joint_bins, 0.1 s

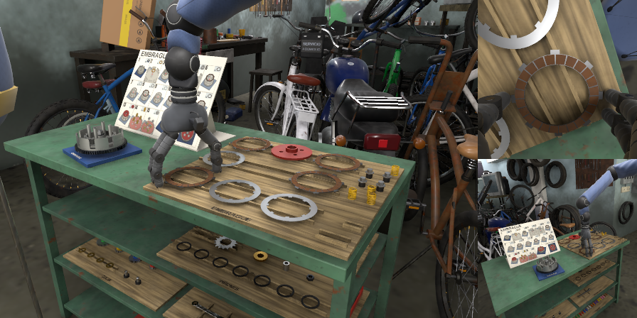R joints 87 37 -116 114 -65 -13 31, 621 -171 29, 0 1 -100, -68 73 1, 134, tips 0 -79 177, 15 77 178, -15 78 178. Torso joints 790. Base. Camera -170 -511 403, 90 24 -37, 25 -97 0

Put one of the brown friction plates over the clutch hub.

128 128 128 128 128 128 128 197 128 132 129 128 122 129 128 128 128 128 128 128 128
